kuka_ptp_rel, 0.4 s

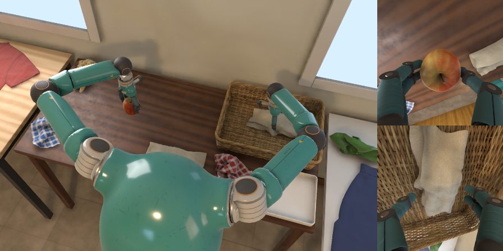R joints 86 54 -83 69 75 -69 39, 634 -317 850, 24 -20 -95, 97 3 24, 96, tips 0 -57 145, 12 56 147, -12 56 146. L joints 76 80 -64 107 -88 84 -78, 448 321 926, 0 0 -100, -53 -85 1, 66, tips 0 43 145, 12 -40 147, -12 -39 146. Torso joints 467. Base. Camera -362 -167 2050, 56 15 -81, 28 -96 2

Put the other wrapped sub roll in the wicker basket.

R: PTP_REL {A1 1.55, A2 6.57, A3 5.02, A4 8.09, A5 8.62, A6 -5.53, A7 -2.27}
R: GRIP(95.9)
L: PTP_REL {A1 0.00, A2 0.04, A3 0.01, A4 0.05, A5 0.01, A6 -0.01, A7 0.02}
L: GRIP(50.9)
